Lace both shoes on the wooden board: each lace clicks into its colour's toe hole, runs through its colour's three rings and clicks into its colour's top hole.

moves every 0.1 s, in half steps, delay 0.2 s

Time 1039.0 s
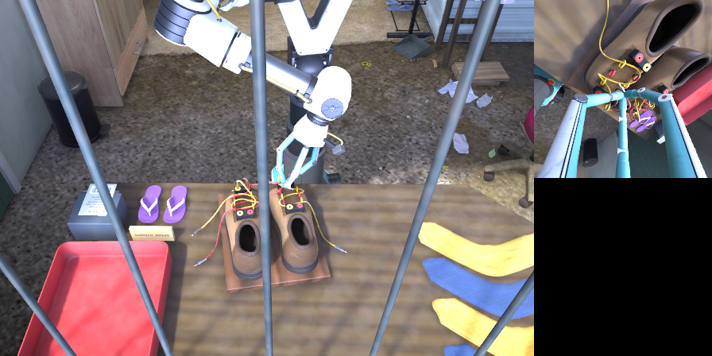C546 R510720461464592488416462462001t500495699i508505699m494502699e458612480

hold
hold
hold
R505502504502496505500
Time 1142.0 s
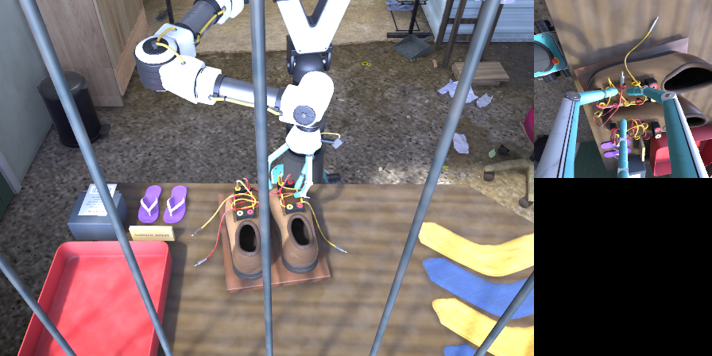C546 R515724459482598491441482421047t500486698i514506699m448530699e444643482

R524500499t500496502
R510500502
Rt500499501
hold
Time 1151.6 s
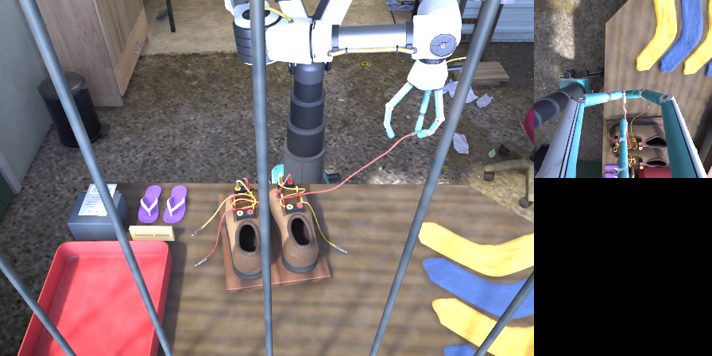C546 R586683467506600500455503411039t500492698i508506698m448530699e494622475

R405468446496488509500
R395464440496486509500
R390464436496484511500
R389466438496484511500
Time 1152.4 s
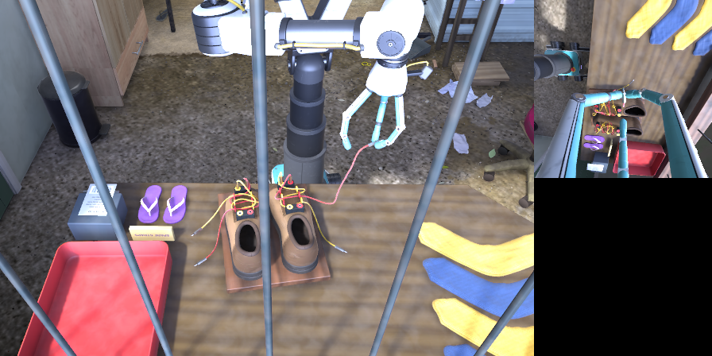C546 R554675447496600496470495405039t500492698i508506698m448530699e473616476

R464566505498484512500
R479586520498484512500
R492606531497484514500
R502618539498484512500
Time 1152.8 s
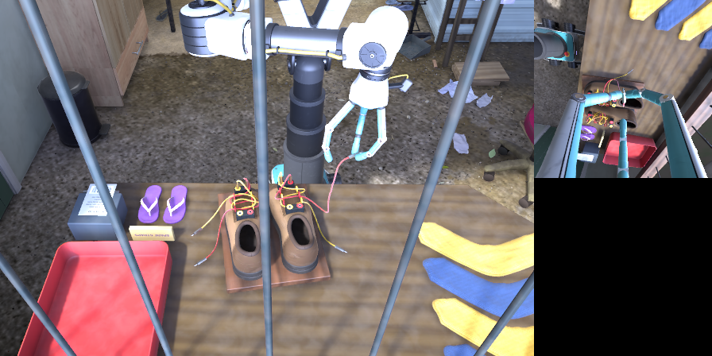C546 R546684446490599493479491403039t500492698i508506698m448530699e468619476

R506624545498484512500
R508626546498484512500
R507626548498484512500
R508626546498484510500
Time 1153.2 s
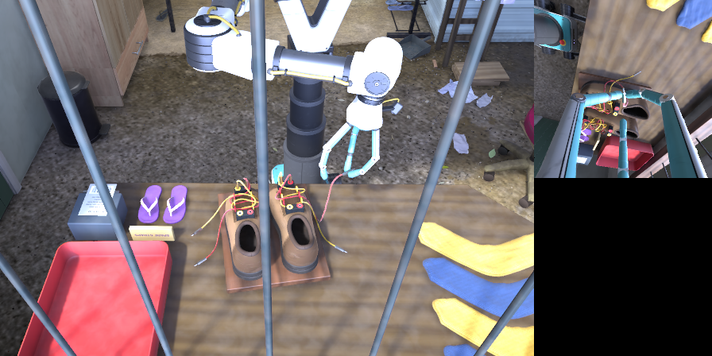C546 R545705452484598490489488401039t500492698i508506698m448530699e470627475

R509622544498486510500
R506614539499488508500
R506594528500492506500
R504574517501494503500
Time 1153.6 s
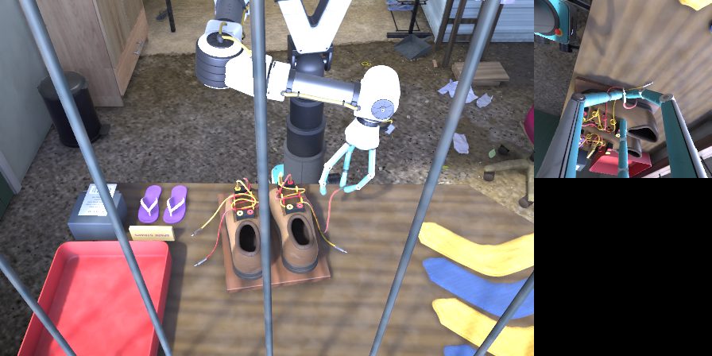C546 R546726459479597488498487401039t500492698i508506698m448530699e475637474

R503562508
R502556505501500498500
R503556503501500496500
R503554503
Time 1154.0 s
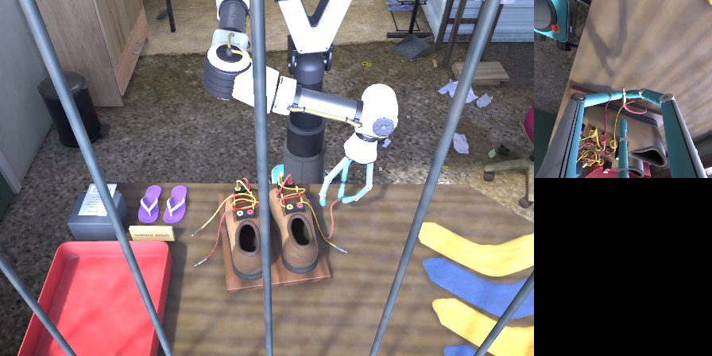C546 R546738461478597488501488401039t500492698i508506698m448530699e477644475

R503554503
R503552503501500498500
R503546503501500498500
R503536503
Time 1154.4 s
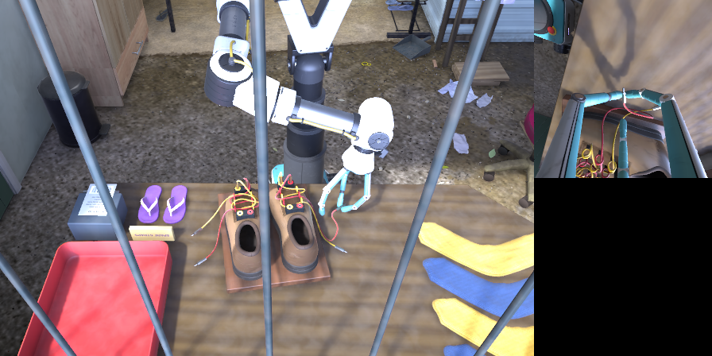C546 R547747461479597489500489401039t500492698i508506698m448530699e477649475

R501522503
hold
hold
hold
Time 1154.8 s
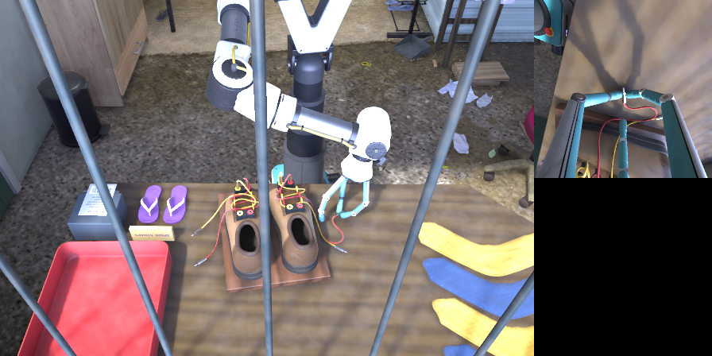C546 R547752462480597489501489401039t500492698i508506698m448530699e478652476

hold
Rt500492500i507504500m518489500
Rt500489500i510506500m517490501
Rt500489500i511507500m515491501
Rt500492500i505503500m513492500
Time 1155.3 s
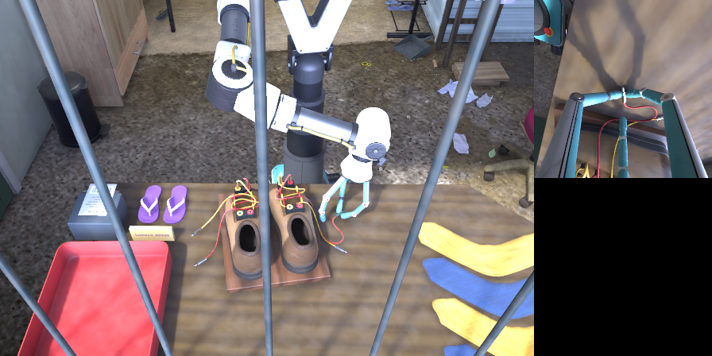C546 R547752462480597489500489401037t500486698i514509698m461522700e478652476

Rt500499501i499499501m514492500
Rt500506502i492495501m514492500
Rt500507502i491494501m513492499
Rt500508502i492495500m509495499
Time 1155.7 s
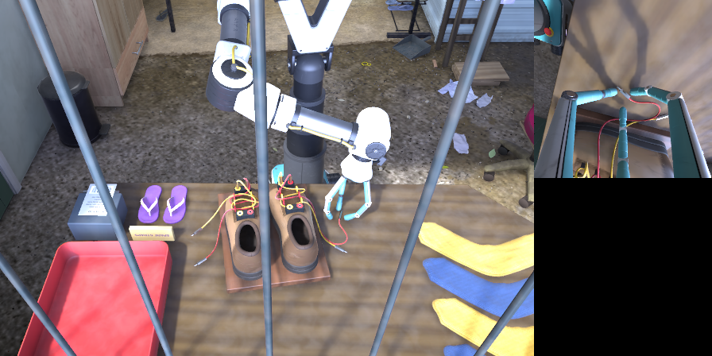C546 R547752462480597489500489401028t500482699i515510699m478513700e478652476

Rt500510500i499499500
Rt500510498i502501499
Rt500505496i504503499
Rt500494497i505503498
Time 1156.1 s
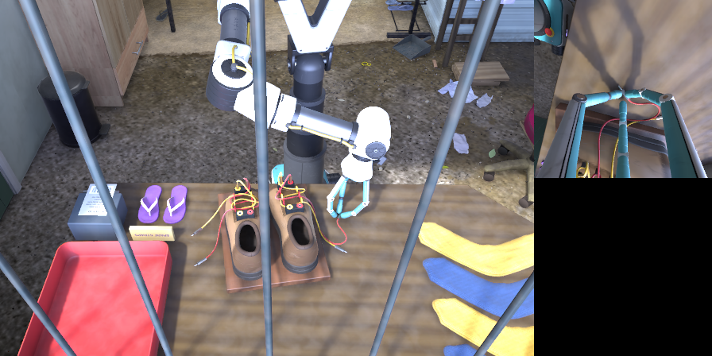C546 R547752462480597489500489401010t500494700i510507699m486508699e478652476

Rt500493497i505503499
Rt500490501i501501500
R504492501t500495503i501499502m501499500
R504482501i501499502
